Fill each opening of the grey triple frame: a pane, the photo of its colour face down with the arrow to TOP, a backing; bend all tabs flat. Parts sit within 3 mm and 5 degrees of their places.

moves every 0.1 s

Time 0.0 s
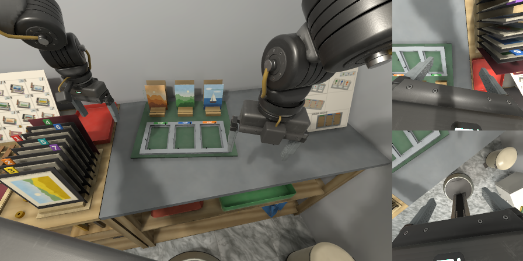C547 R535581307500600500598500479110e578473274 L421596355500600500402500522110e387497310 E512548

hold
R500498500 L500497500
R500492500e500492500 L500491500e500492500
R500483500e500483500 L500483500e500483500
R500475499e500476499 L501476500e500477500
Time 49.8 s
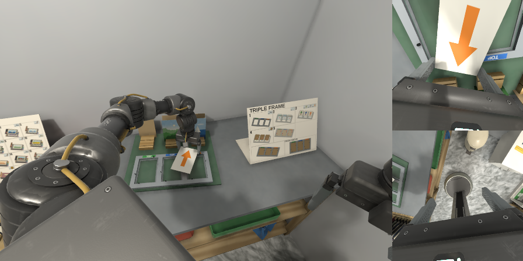C541 R568583278500600500574500433110e589476228 L492669403502600506402501521099e443581367 E542541

L516504491500460497500
L516505491500474498500
L516506492500487499500
L513505495
L508503497
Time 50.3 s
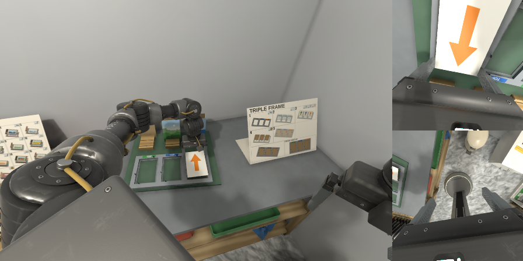C541 R568583278500600500574500433110e589476228 L499671399502600506401503489099e447585366 E542541

L504501499
hold
hold
hold
hold
L500499501504501498500
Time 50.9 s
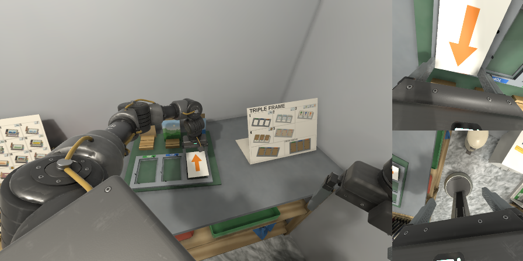C541 R568583278500600500574500433110e589476228 L500672399503600507401503489099e448585366 E542541

L500499503507503497500
L499503502506503498500
L499508500
L498507498
L498504496
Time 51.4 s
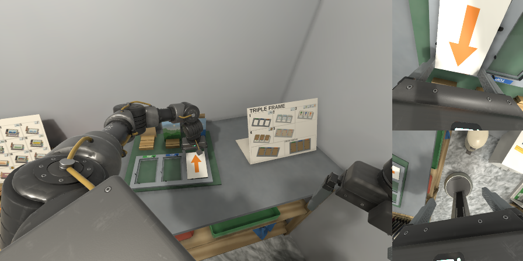C541 R568583278500600500574500433110e589476228 L500674400505599513400506493099e444587366 E542541

L498504496499499504500
L499506497498499507500
L500506499497500506500
L501505499497500503500
L501503499498500500500
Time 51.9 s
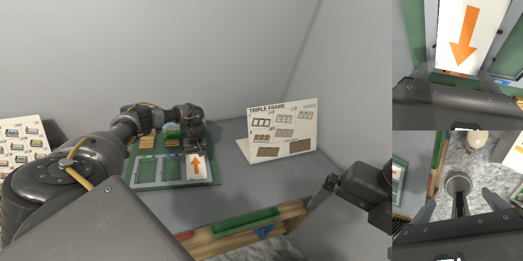C541 R568583278500600500574500433110e589476228 L499676399498599510400499492099e449588366 E542541

hold
hold
L500500499
hold
L500500499500500500511
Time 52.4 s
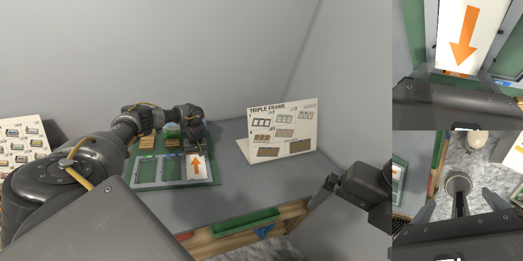C541 R568583278500600500574500433110e589476228 L499676399499600509400500492099e450588366 E542541

hold
hold
hold
hold
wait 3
L500495500
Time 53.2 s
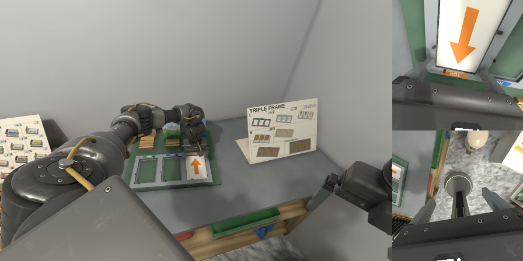C541 R568583278500600500574500433110e589476228 L499676398499600509400500492110e450588366 E542541

L500488500
L500480501500505501500
L501477503501513502500e500484506
L501475505502525503500e500473509
L501475507503537505500e499468509
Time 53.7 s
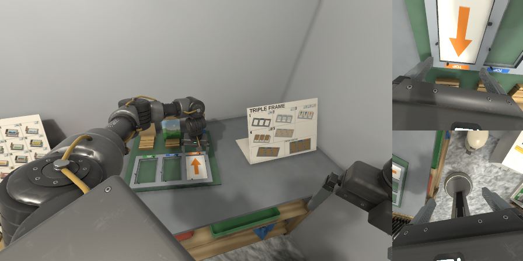C541 R568583278500600500574500433110e589476228 L500667400499599511400498509110e449581368 E542541

L501476508503544506500e500468508
L502478508503546507500e501472506
L501479509503546508500e503476505
L502480509503546509500
L502481509503546509500
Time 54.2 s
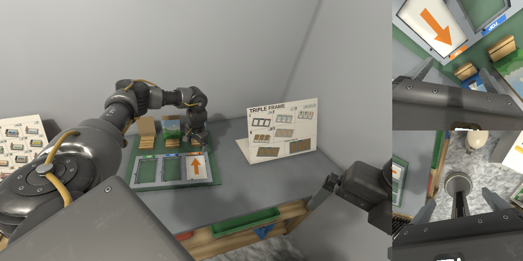C541 R568583278500600500574500433110e589476228 L500656404498598518437485576110e449568371 E542541

L502481509503547510500
L501481509504546511500
L502481510504546511500
L501482512504546512500
L502483513504545513500e503484501
